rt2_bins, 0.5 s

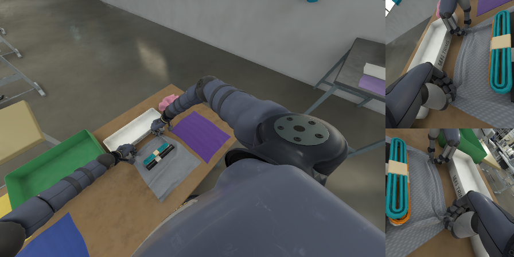R 594 -164 14, 1 2 -100, 49 87 2, 0, tips 16 43 122, 21 57 124, 4 58 124, -12 56 122, -27 57 109. L 564 36 14, 1 -1 -100, -72 69 -2, 1, tips 16 -41 122, 21 -56 124, 5 -58 124, -13 -54 121, -27 -56 109. Base. Head -40 56. Camera 105 -46 750, 43 -36 -83, -64 -77 0

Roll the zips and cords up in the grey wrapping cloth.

0 128 128 129 128 128 128 255 128 132 126 128 125 127 128 125 127 128 126 128 127 126 128 128 128 128 128 128 128 255 128 120 125 128 134 126 128 132 127 128 131 128 128 131 128 128 128 128 128 128
